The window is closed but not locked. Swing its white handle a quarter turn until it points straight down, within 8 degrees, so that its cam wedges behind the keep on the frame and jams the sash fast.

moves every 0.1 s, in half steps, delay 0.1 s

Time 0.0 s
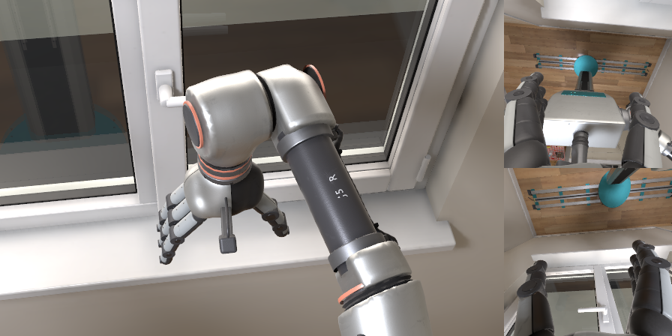C555 R501711373500600500401500485126t500425645i523574647m500574647r477574647e544677305 L407691369500600500599500514126t500576645i523426647m500426647r477426647e337659331

hold
Re511510512
Re528526528
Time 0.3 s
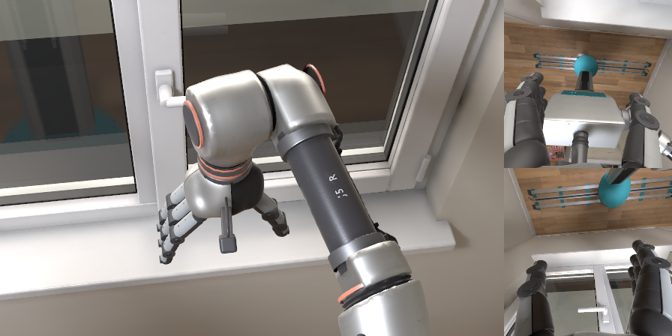C555 R501711373500600500401500485126t500425645i523574647m500574647r477574647e544677305 L407691369500600500599500514126t500576645i523426647m500426647r477426647e337659331

Re533534540
Re533534543
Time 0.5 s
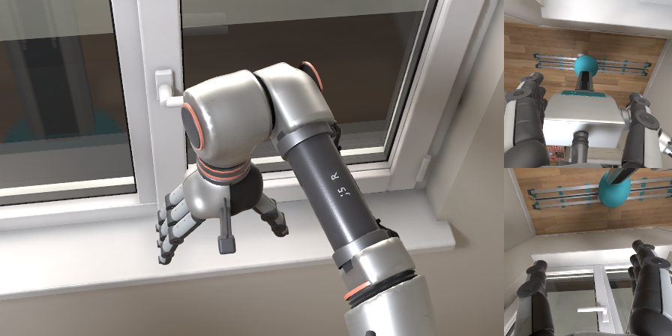C555 R501711373500600501401500485126t500425645i523574647m500574647r477574647e547680307 L407691369500600500599500514126t500576645i523426647m500426647r477426647e337659331

R501504507503498500500t500505500i500495500m500495500r500495500e529532541
R498508515510494496500e521526529
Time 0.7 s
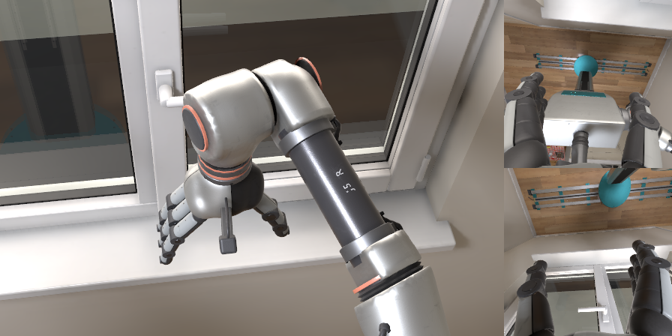C555 R501711373500600501401500485126t500425645i523574647m500574647r477574647e550683312 L407691369500600500599500514126t500576645i523426647m500426647r477426647e337659331

R495514524519490494500i500496500m500496500r500496500
R493518534526488493500t500503500i500496500m500496500r500496500
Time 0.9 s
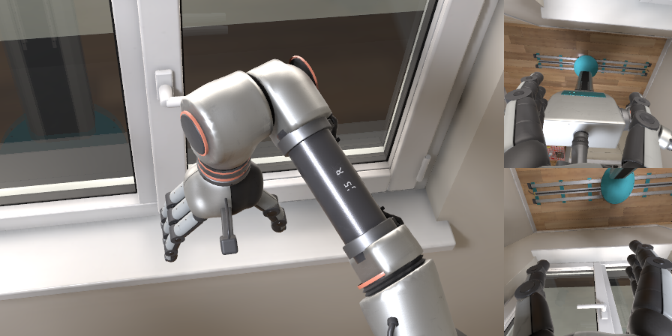C555 R501713376501600506402502483122t500429645i523569647m500569647r477569647e553686316 L407691370500600500599500514126t500576645i523426647m500426647r477426647e337659331

R495522539529486493500t500503500
R496524544531484493500t500502500i500501500m500501500r500501500
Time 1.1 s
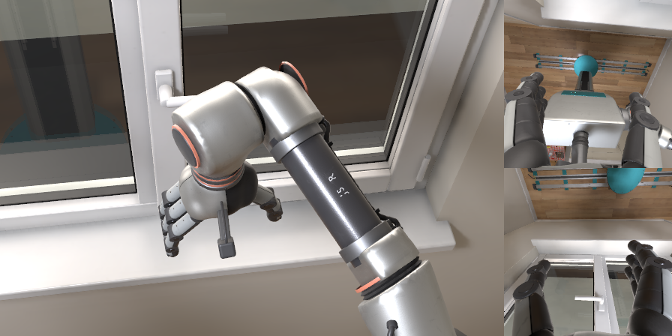C555 R500715380503599517403507478118t500431645i523566647m500566647r477566647e554688316 L407691369500600500599500514126t500576645i523426647m500426647r477426647e337659331

R498526545533484492500t500510502i500496501m500496501r500496501
R498526545533484492500t500501499i500499499m500499499r500499499
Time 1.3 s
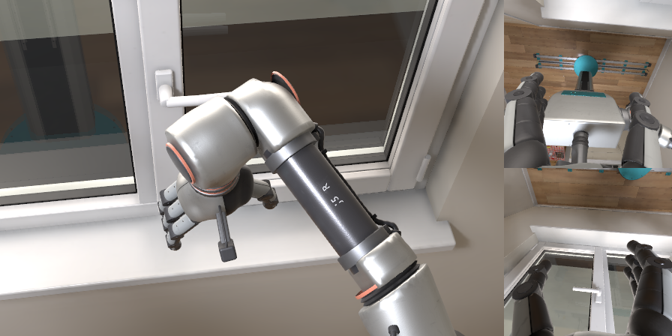C555 R500718385505596528404513474117t500432646i523567647m500567647r477567647e555690316 L407691369500600500599500514126t500576645i523426647m500426647r477426647e337659331

R496526547533484492500t500508502i500495501m500495501r500495501
R493526546533482492500t500497499i500501499m500501499r500501499
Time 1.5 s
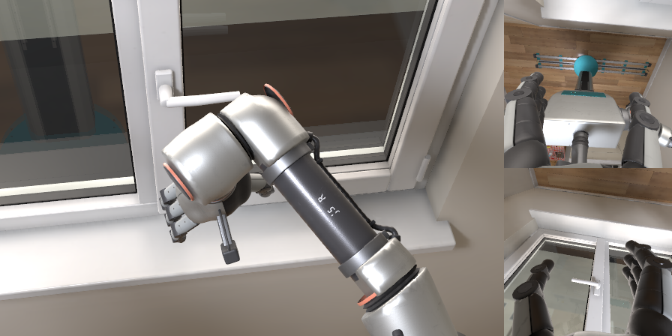C555 R500720391506591540407519470110t500436646i523564647m500564647r477564647e557692317 L407691369500600500599500514126t500576645i523426647m500426647r477426647e337659331

R494526544533482492500t500497499e522540512
R495526545531484493500e523544514
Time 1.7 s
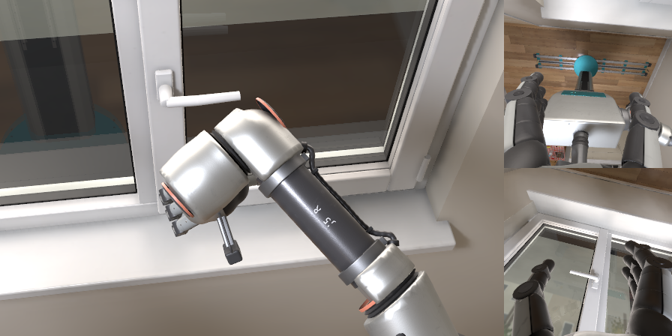C555 R499723396506585552410526467110t500436646i523564647m500564647r477564647e559695317 L407691369500600500599500514126t500576645i523426647m500426647r477426647e337659331

R496526547531484493500e522544515
R498526548533484492500
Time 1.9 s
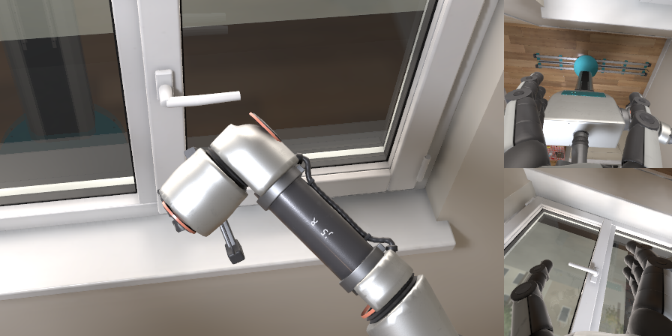C555 R499725400505580559412531465113t500434646i523565647m500565647r477565647e561700319 L407691369500600500599500514126t500576645i523426647m500426647r477426647e337659331

R496526547533484492500
R495526548533484492500
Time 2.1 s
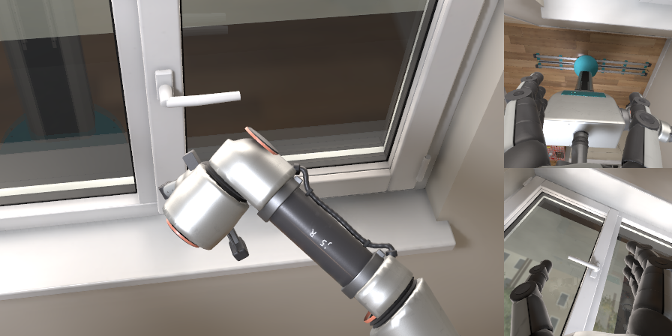C555 R498729407503570571416540464114t500433645i523565646m500565646r477565646e564705321 L407691369500600500599500514126t500576645i523426647m500426647r477426647e337659331

R495526548533484492500
R495526548533484492500
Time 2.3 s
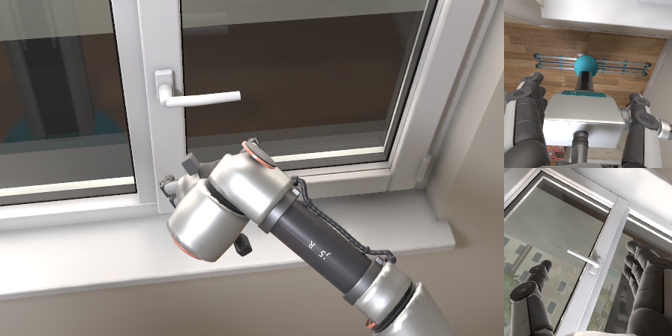C555 R498731412501561579419547465114t500433645i523565646m500565646r477565646e566710323 L407691369500600500599500514126t500576645i523426647m500426647r477426647e337659331

R496526547531484493500
R496526547531484493500
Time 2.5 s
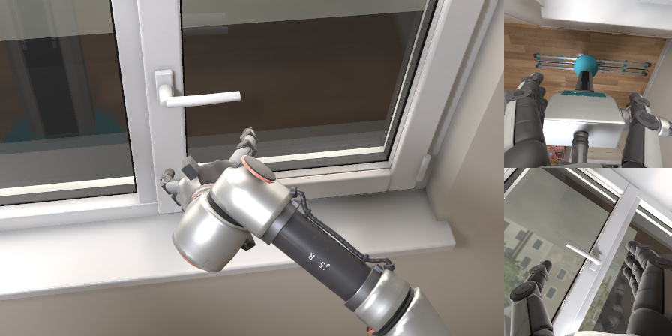C555 R497734418498551586423554466114t500433645i523565646m500565646r477565646e568718325 L407691369500600500599500514126t500576645i523426647m500426647r477426647e337659331

R492524548533484492500e507676564
R491524549533484492500e487700563
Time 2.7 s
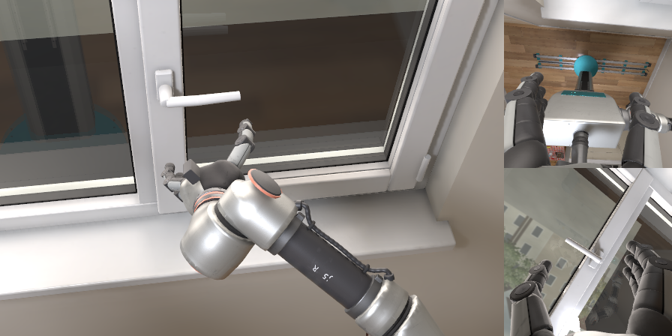C555 R497736422494543590425558468114t500433645i523565646m500565646r477565646e570731329 L407691369500600500599500514126t500576645i523426647m500426647r477426647e337659331

R493526549532484490500e476672533
R496524549532486490500e474632504
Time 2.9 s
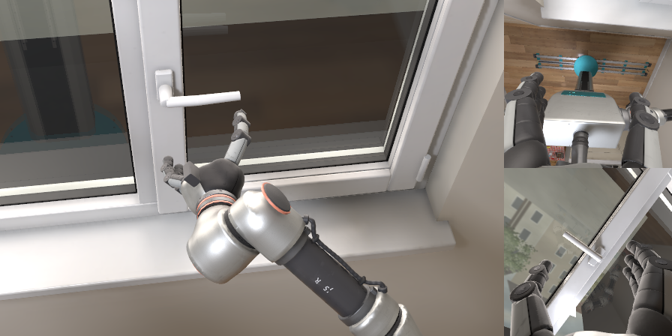C555 R495738429488529595430566471114t500433645i523565646m500565646r477565646e569752337 L407691369500600500599500514126t500576645i523426647m500426647r477426647e337658330

R493520546533486492500e476602489
R494520544533484492500e477584480
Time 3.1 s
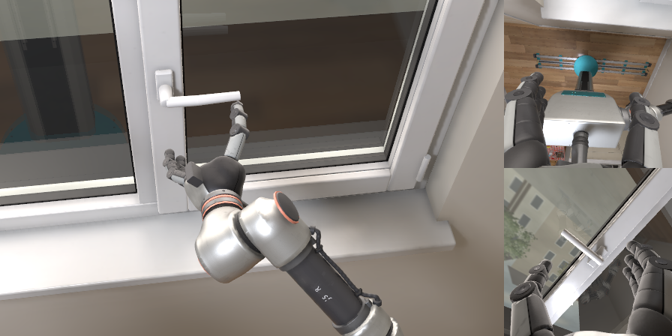C555 R495741434483518597434571476114t500433645i523565646m500565646r477565646e566767337 L407691370500600500599500514126t500576645i523426647m500426647r477426647e337659331

R494522544533484492500e481566479
R493522549533484492500e485546487
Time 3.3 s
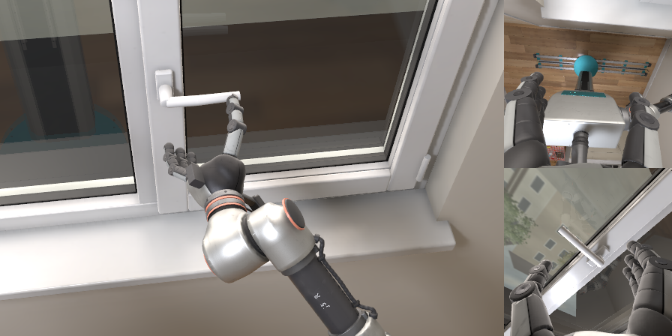C555 R494742439478507597438576481114t500433645i523565646m500565646r477565646e564776336 L407691369500600500599500514126t500576645i523426647m500426647r477426647e337659331

R492522553529486493500e487528501
R492522556521490497500e487520515
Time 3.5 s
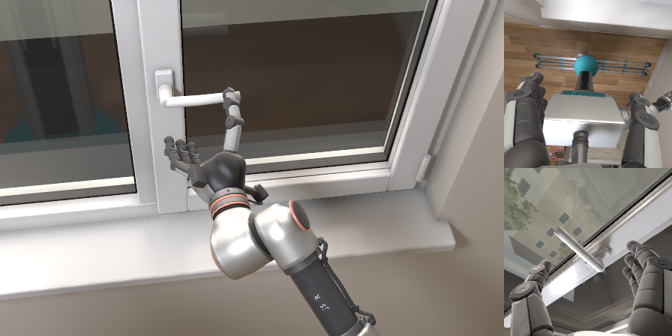C555 R493744443474498596441579485114t500433645i523565646m500565646r477565646e562781334 L407691369500600500599500514126t500576645i523426647m500426647r477426647e337659331

R489518553514494498500
R489512545
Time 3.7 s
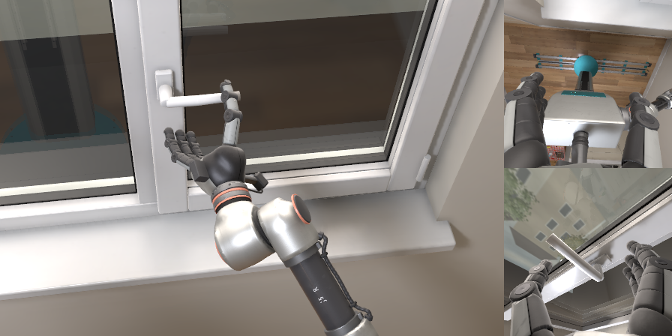C555 R492746451470489595443582491114t500433645i523565646m500565646r477565646e561783336 L407691369500600500599500514126t500576645i523426647m500426647r477426647e337659331

R491506529
R498504513
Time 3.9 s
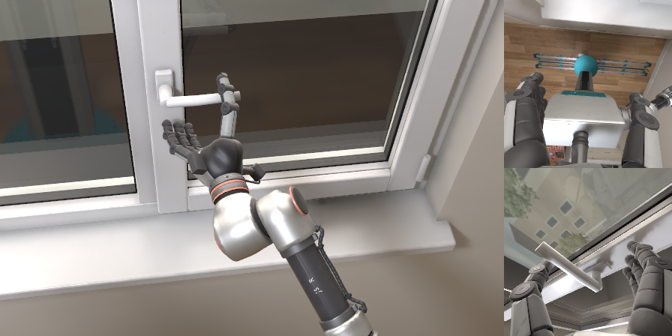C555 R491747455469488594443582492114t500433645i523565646m500565646r477565646e559784339 L407691369500600500599500514126t500576645i523426647m500426647r477426647e337659330

R500502503
hold
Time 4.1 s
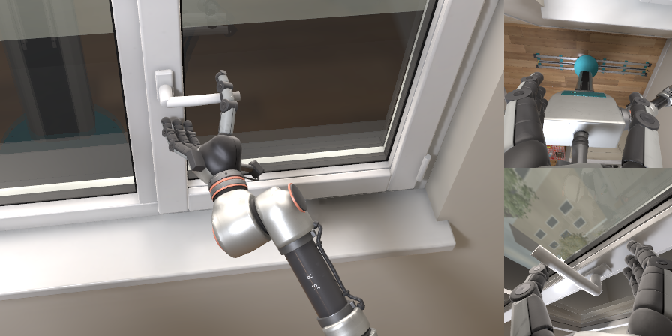C555 R491748456469488594443582492114t500433645i523565646m500565646r477565646e558785341 L407691369500600500599500514126t500576645i523426647m500426647r477426647e337659330

hold
R501512501496500504500
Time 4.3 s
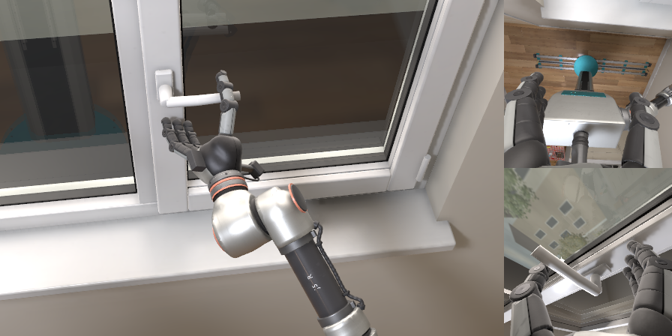C555 R491748456469488594443582492114t500433645i523565646m500565646r477565646e558785341 L407691369500600500599500514126t500576645i523426647m500426647r477426647e337659331

R501524504494500508500
R500532506492500512500
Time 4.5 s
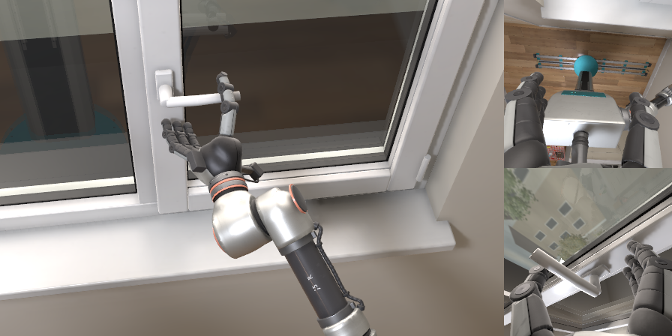C555 R491749456469489595441580490114t500433645i523565646m500565646r477565646e558785341 L407691369500600500599500514126t500576645i523426647m500426647r477426647e337659331

R497536506491500514500e485528498
R495546507488502516500e483532496
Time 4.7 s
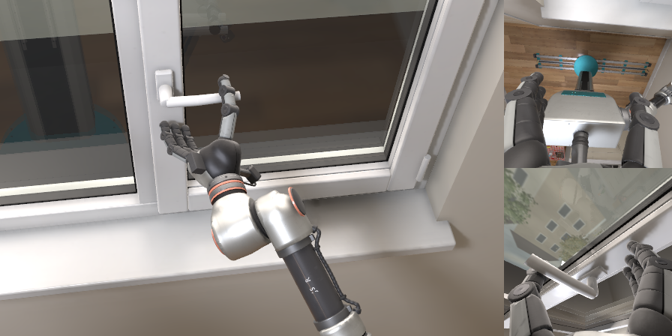C555 R490751456469490595438578489120t500428643i523565646m500565646r477565646e557788341 L406691369500600500599500514126t500576645i523426647m500426647r477426647e337659331

R495558507486502521500t500509503e476544492
R493564507486500523500t500515505e469554490
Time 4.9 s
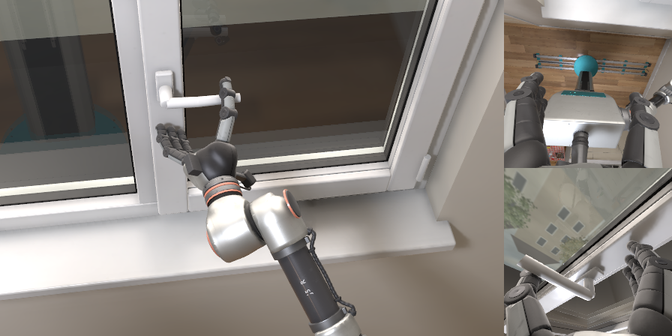C555 R489753456470492595436575487126t500420640i523565646m500565646r477565646e556789341 L406691368500600500599500514126t500576645i523426647m500426647r477426647e337659331

R488564505486500523500t500520506
R483560505486500523500t500522507
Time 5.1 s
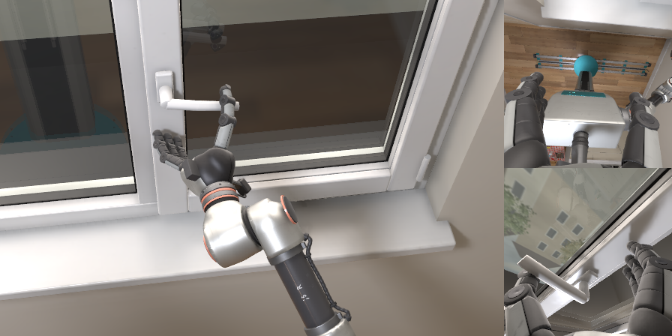C555 R488757456471494595432572484126t500421640i523565646m500565646r477565646e554793341 L406691368500600500599500514126t500576645i523426647m500426647r477426647e337659331

R477558502486500526500t500524508
R470556500486498526500t500526508
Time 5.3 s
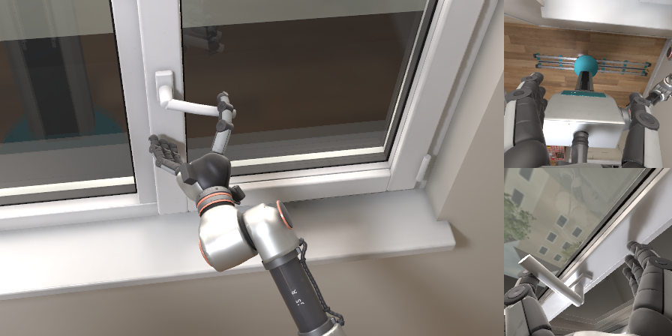C555 R486760455471495596429568482126t500420639i523565646m500565646r477565646e551797340 L407691368500600500599500514126t500576645i523426647m500426647r477426647e337659331

R465564500484498528500t500533510
R455570501483498529500t500542513
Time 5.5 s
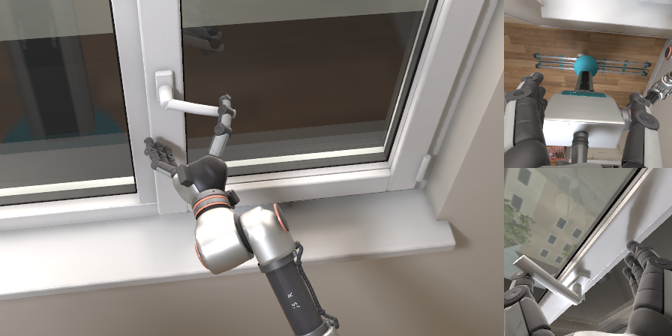C555 R484761454471497596426564479126t500410634i523565646m500565646r477565646e549799341 L407691367500600500599500514126t500576645i523426647m500426647r477426647e337659331

R496508514499500499500t500550516i500502500m500502500r500502500e500500500
R506502522500500497500t500561520 B500500500
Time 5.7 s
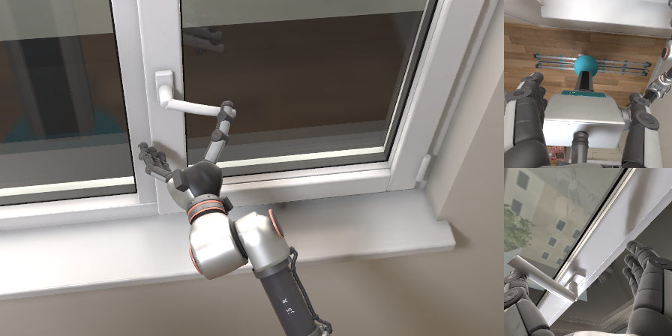C555 R483763452471499596425563478126t500402629i523565646m500565646r477565646e546803341 L408691366500600501599500514126t500576645i523426647m500426647r477426647e337659331

Rt500555514
hold
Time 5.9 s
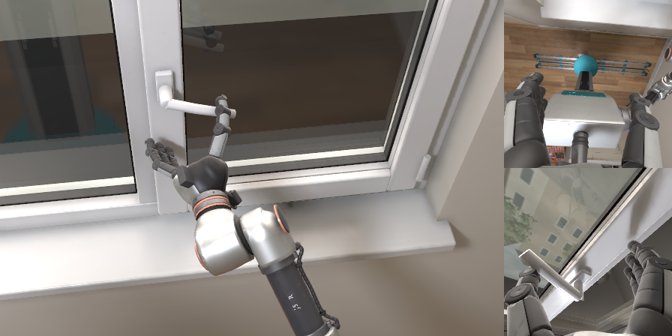C555 R486759453472496596428567482126t500421641i523567646m500567646r477567646e549799341 L408691368500600500599500514126t500576645i523426647m500426647r477426647e337659331

hold
L495504513
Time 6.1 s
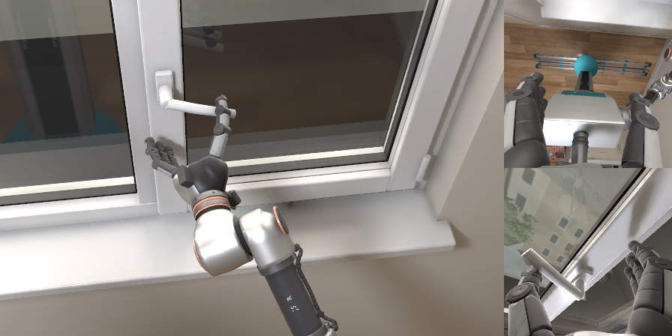C555 R486759453473495596427566483126t500423642i523567646m500567646r477567646e548801341 L408691368500600500599500514126t500576645i523426647m500426647r477426647e337659331

R484526518t500541507
R485526516
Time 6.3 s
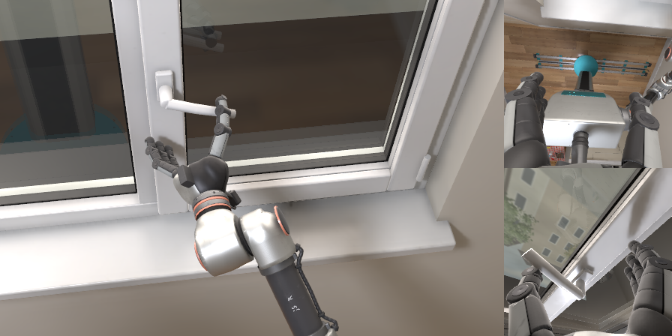C555 R486759453473495596427565482126t500424642i523567646m500567646r477567646e548800341 L408691367500600500599500514126t500576645i523426647m500426647r477426647e337658331

R485524516
R485524516
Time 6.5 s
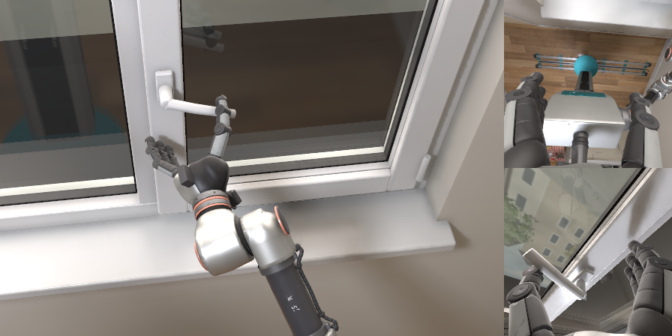C555 R486759453473495596426565482125t500425643i523567646m500567646r477567646e548801341 L408691368500600500599500514126t500576645i523426647m500426647r477426647e337659331

R487522515
R487522515
